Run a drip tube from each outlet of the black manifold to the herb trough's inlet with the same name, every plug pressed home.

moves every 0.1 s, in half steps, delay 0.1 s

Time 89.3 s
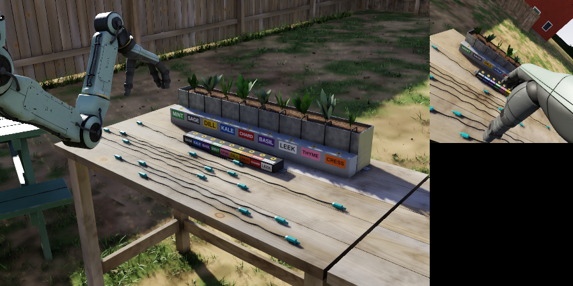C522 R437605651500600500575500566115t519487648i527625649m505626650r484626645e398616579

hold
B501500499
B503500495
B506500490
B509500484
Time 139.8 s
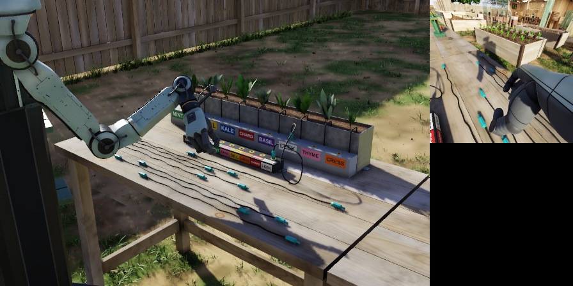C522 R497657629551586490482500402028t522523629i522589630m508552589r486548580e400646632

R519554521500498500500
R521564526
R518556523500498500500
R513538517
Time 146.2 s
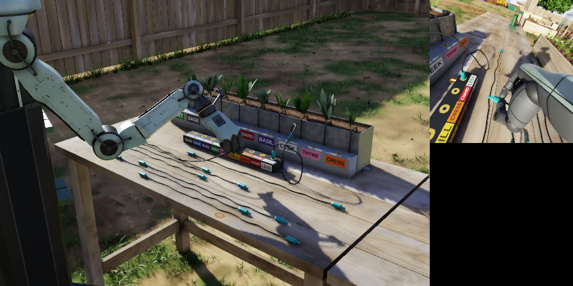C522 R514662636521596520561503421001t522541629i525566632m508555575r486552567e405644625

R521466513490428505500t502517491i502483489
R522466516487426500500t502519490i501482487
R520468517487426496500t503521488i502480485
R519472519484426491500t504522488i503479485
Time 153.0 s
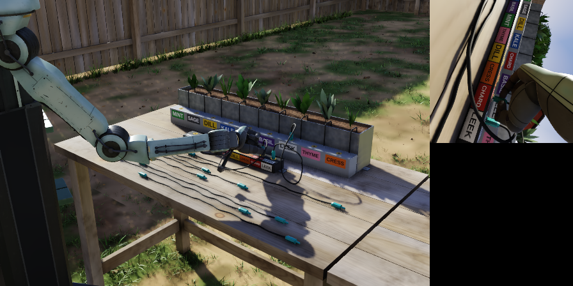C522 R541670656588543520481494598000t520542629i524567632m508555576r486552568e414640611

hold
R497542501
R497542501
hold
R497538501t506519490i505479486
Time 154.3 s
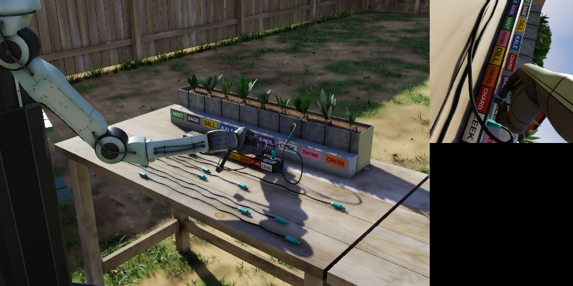C522 R539670656588544520480494598005t518539628i524571632m508555576r486551568e412641611

R456476488t503490501i498511498m500498509r500497508
R444462484501504503500t503490501i499509499m500499508r500498507
R442456477506512514500t501494500m500500505r500499505
R448460471512522529500t501498500m499500503
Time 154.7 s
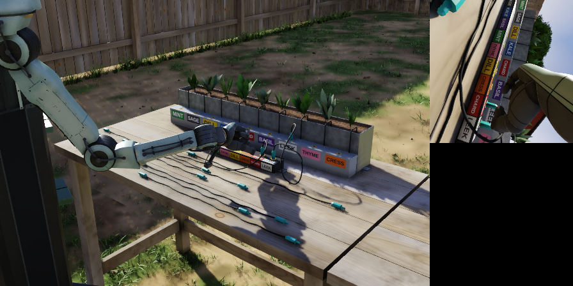C522 R529664652587546518483493598022t521527629i523584630m508552587r486548577e403647610

R464476469516530537500t501501500m499500502
R478492470518534542500r500500501
R484498472518536543500t500501500
R485500474519540544500
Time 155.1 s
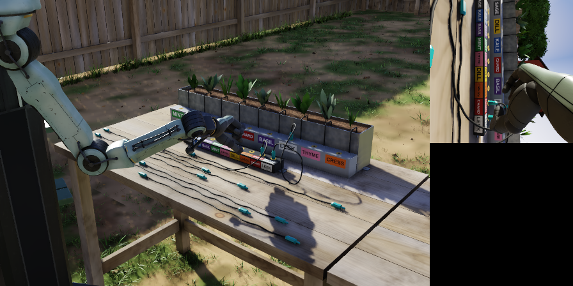C522 R521660645573568506510480597022t522527629i522585630m507552589r486548579e397650609

R485502476520542542500
R485502474520544542500
R485502474521546540500
R486504477521548538500
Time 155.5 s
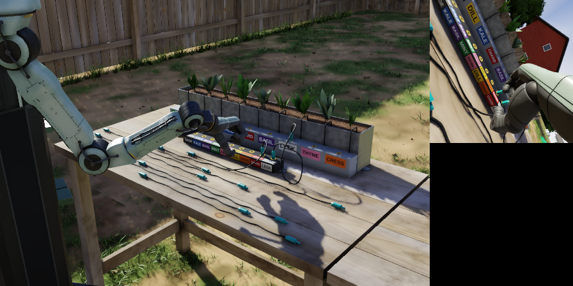C522 R516661639548588499548475584022t522527629i522585630m507552589r486548580e398650609

R488506479522552536500
R490504478520556536500
R490504478521558534500
R492506479522562530500
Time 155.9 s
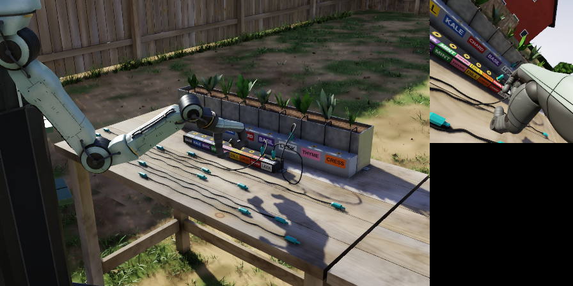C522 R512663634521598500583482553022t522527629i522585630m507552589r486548580e400649610

R492508479521566528500
R494506479518568523500
R497506478517572520500
R497508478516574516500
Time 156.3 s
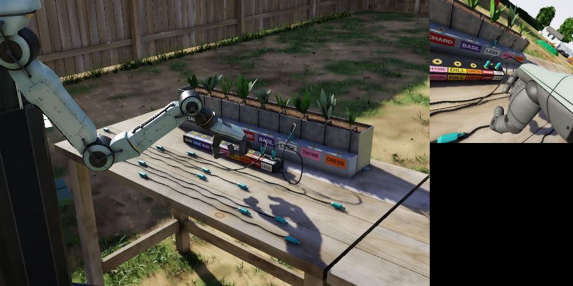C522 R510665629504599510600496502022t522527629i522585630m507552589r486548580e401648612

R498508479513574511500
R498508480512576508500
R498508480510576503500
R498508479506576500500
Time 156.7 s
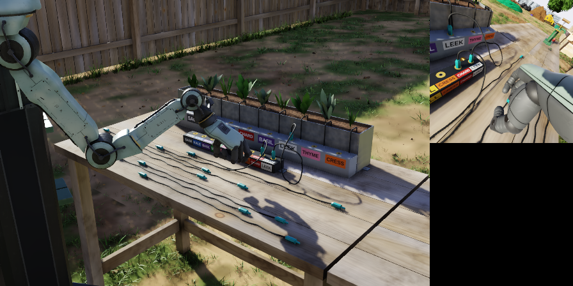C522 R510666625504598519588506453022t522527629i522585630m507552589r486548580e402647615

R498506480506576496500
R496504480503576490500
R495502482500574485500
R495502484497574482500
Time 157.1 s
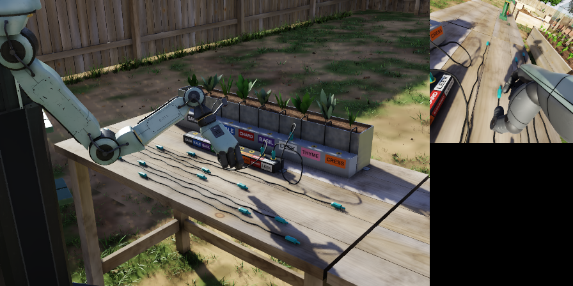C522 R510667620522596516541506409022t522527629i522585630m507552589r486548580e404646619

R494502486496574480500
R494502487495572477500
R495504490493568477500
R497514491492558480500
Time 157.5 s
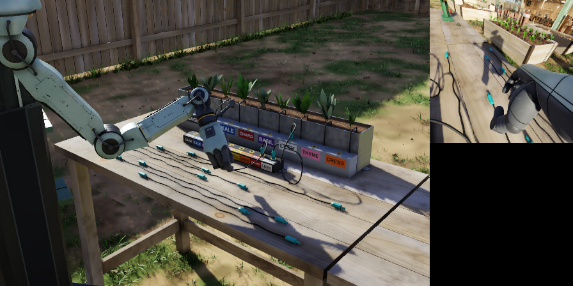C522 R509667615541591496486501401022t522527629i522585630m507552589r486548580e407643625

R502524492492544485500
R506528494495524490500
R506524496499508496500
R503514497
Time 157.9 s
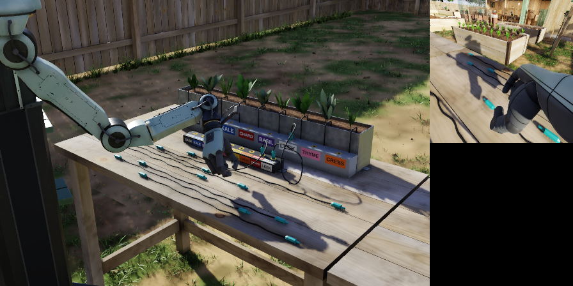C522 R510672613547586479460500408022t522527629i522585630m507552589r486548580e411639628

hold
hold
R521530494500496500500t500501500i500499500
R538558485500492500500t500505500i500495500
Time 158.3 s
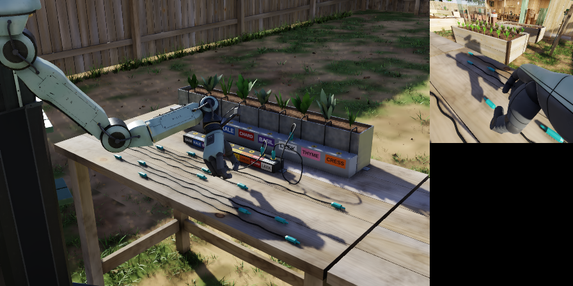C522 R511674613548585479460500408022t522527629i522585630m507552589r486548580e411639628

R532552485
R516534488500496500500t500504500i501495500
R506516494i501495500
R501506496t500501500i501495500
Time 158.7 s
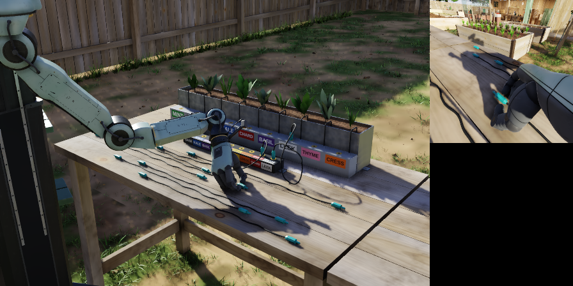C522 R517684610548586481464500407014t523532628i523580630m507552589r486548580e415637627

R499506497t499502500i500495500
Rt499503500i500495500
Rt499504500i500495500
R499504497t500504500i501495500
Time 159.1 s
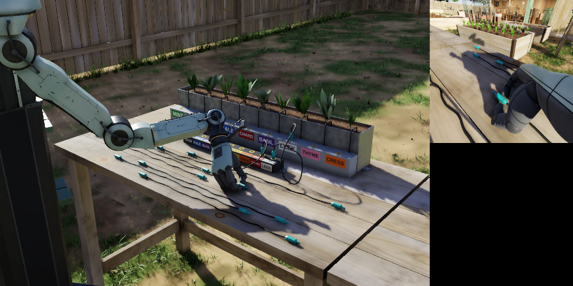C522 R517684610549585481464500407010t523534628i524574631m507552589r486548580e414637627

Rt500504500i501495500
R500502500t499504500i500495500
Rt499500500i500499499
Rt500504498i501496497m501500498r500501498
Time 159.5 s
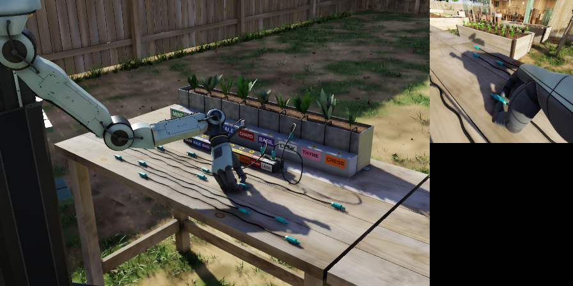C522 R517684610548585481464500407004t523538629i524569631m507552589r486548580e415637627

R499502497t501508496i502492495m501500496r500500496
Rt501509496i502491495
Rt501506498i501494498m500500496r500500497
Rt501506499m500500496r500500497
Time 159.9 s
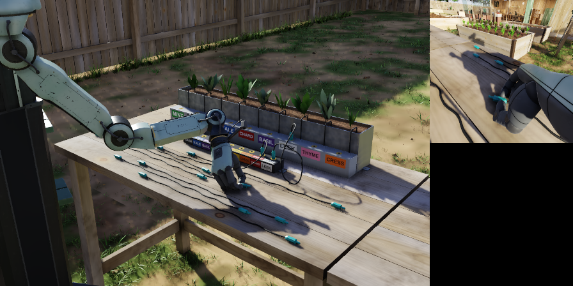C522 R517684610548586481464500407000t522540627i525567629m508552585r486548576e414637627

Rt501507498i501492497m500500496r500500497
R500496500t501510497i501491495m500500496r500501497
R500492500t501508497i501492496m500500496r500501497
R500480500500498500500t502509497i501491496m500500496r500501497
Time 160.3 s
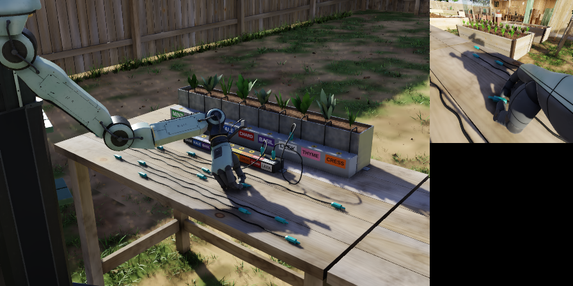C522 R517683610548586481464500407000t522540627i525567630m508552580r486549572e414637627

R500470500501496503500m500501497r500501497
R498462499504482508500r500501497
R496458501505466512500
R491462501507454517500t502511496i502490494m500501499r500502499
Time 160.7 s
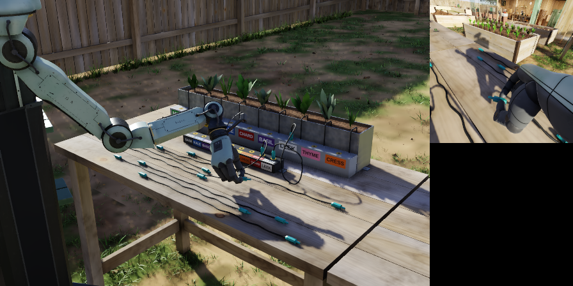C522 R517677610546588488473500404000t522540628i525566631m508553577r486550568e413638626

R493468502508444520500t502510496
R494472504507440519500i502491495
R498474508505436518500
R498474512503432518500i502490494
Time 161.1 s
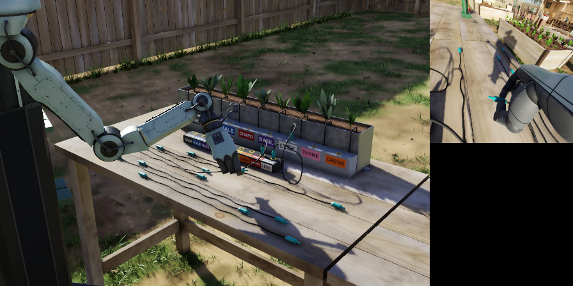C522 R515670612533594510516505401001t522541628i525566631m508554576r486552568e407644620

R498476514500430515500
R499474516496428511500
R500474521495424509500t503513495i503488493
R500474525492422504500t503515493i503486491
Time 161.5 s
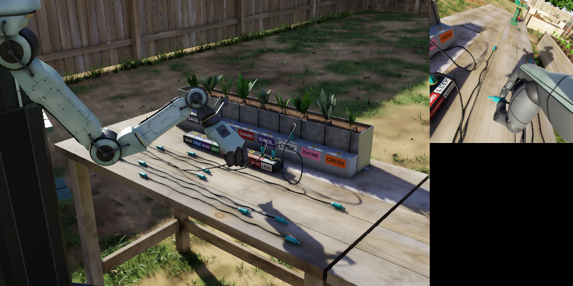C522 R513664616513597521565508424001t522541628i525566631m508554576r486552568e406645615

R500476525492422499500t503517492i502484490
R501476530489422494500t504519490i501481488
R502476532487424489500t504521489i503480487
R503478537483424486500
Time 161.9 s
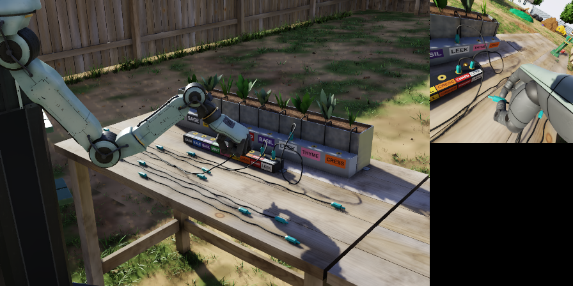C522 R513659622503598517597502474000t522541628i525566631m508554576r486552568e407645612

R504482539483426482500
R504484539482428477500t504520489i504480486
R506484542479428474500
R507486544478430470500
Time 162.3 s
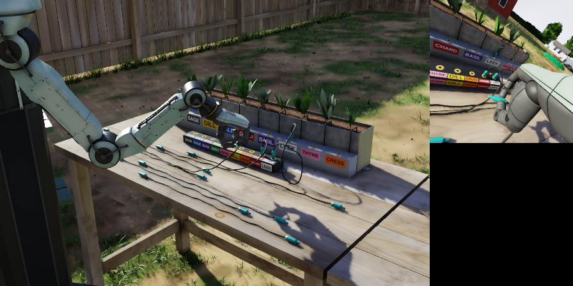C522 R514655629509599507597489524000t522541628i525566631m508554576r486552568e407645610

R506488546479434466500
R506492548477436465500
R508494547478440464500
R511496545481444460500
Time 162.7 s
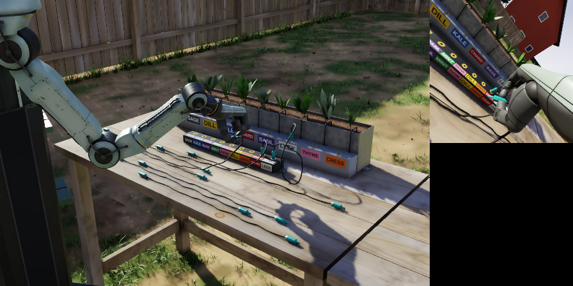C522 R517651641536593500562477575000t522541628i525566631m508554576r486552568e406645611

R511500544481448460500
R511502544480450458500
R514502542482452457500
R516504541484456459500
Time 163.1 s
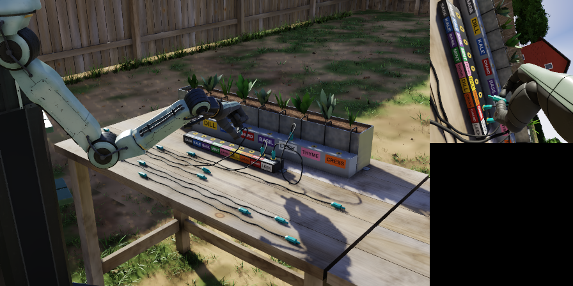C522 R521650651562578506519477595000t522541628i525566631m508554576r486552568e405646612

R518508542484458459500
R521510540486460458500
R524520537489466463500
R530534531490474472500
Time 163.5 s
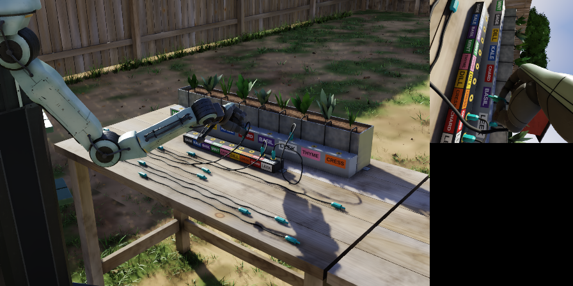C522 R526652661580557521483488598000t522541628i525566631m508554576r486552568e407645612

R529542520495484484500
R522544509t503522488i505478485
R511536504
R504524501
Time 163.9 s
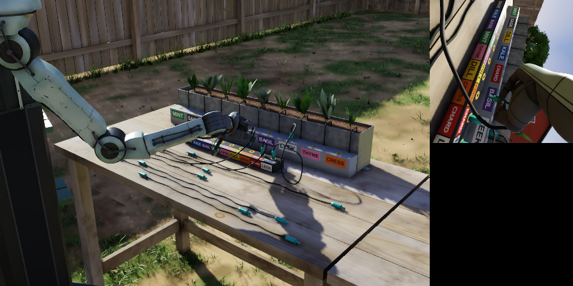C522 R532661665583549527472494596000t522541628i525566631m508554576r486552568e411642613

R500510500t503520489i505480487r500500499
Rt502516492i503484490m500500499
Rt502512495i503488493m500501498r500500498
Rt501511496i502488494m500500499r500500499
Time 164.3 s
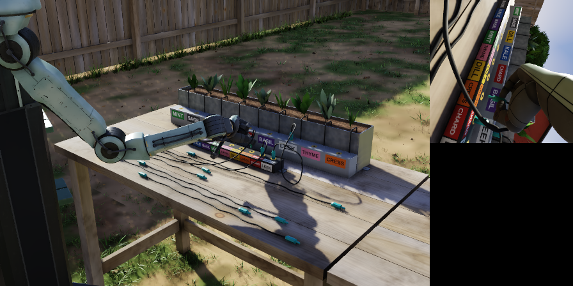C522 R532663665583549527473494596000t522541628i526566631m508554575r486552567e411642613

Rt501511495
Rm500500501r500500501
hold
R499504497501500496500
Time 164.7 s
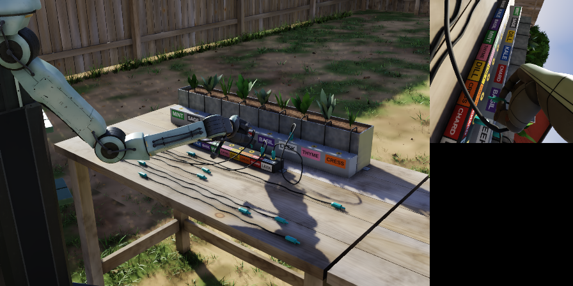C522 R532663665583549527473494596000t521541629i525566632m508554575r486552566e411642613

R496514494508500488500
R496520494509500486500
R497518497t503514494i503486492
R500512500
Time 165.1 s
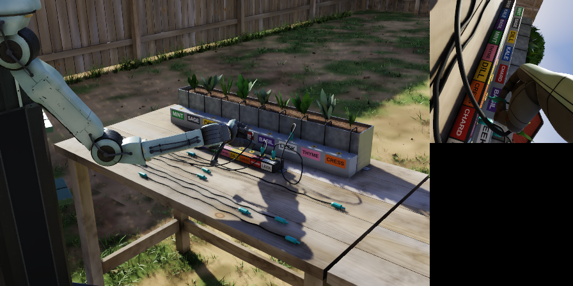C522 R532665664586542529472492596000t521541629i525566632m508555575r486552567e408644612

R500512500t502512495i502488493
R500508500
hold
Rt503514493i503486491
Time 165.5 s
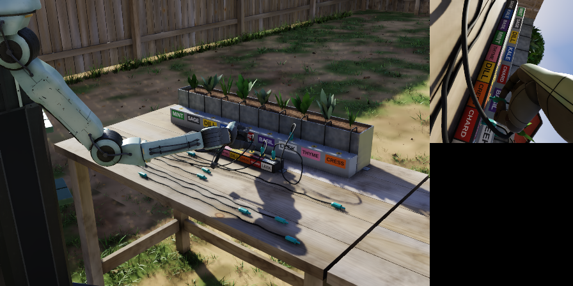C522 R532667664586542529472492596000t521541629i524566632m508555575r486552567e408644612

R500504500t503516492i504484490
R500504500500500500500t503518491i504482489
Rt503520489i504480487
Rt504522488i505479485
Rt505526484i506475481
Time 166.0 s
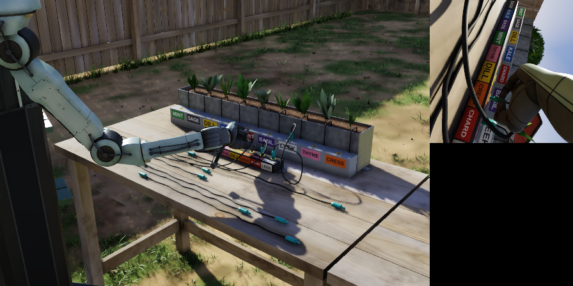C522 R532667664586541529472492596000t521541629i525566632m508555575r486552567e408644612

Rt505527484i506474481
R500508500
R500520500497500501500i506474480
R499530502495500503500
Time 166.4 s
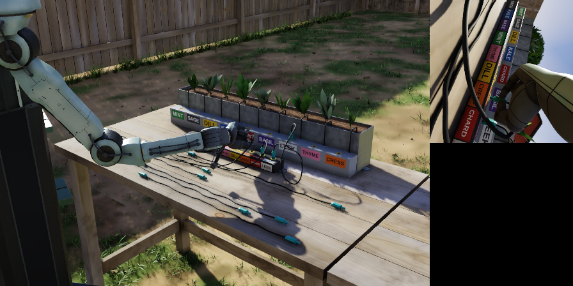C522 R532667664586541529472492596000t521541629i524566632m508555575r486552567e408644612

R499536502
R498542499
R499550497
R499548497
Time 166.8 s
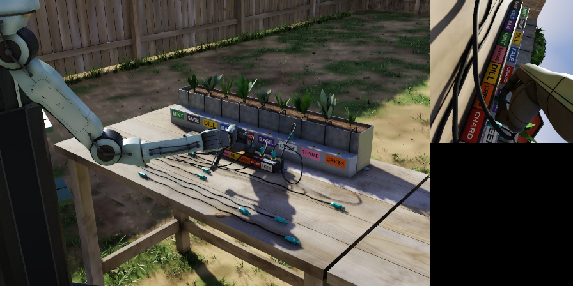C522 R532670665586542528472493596000t519542629i524566632m508555575r486552567e408644613

R498546499
hold
hold
R497518501t505515493i503484490
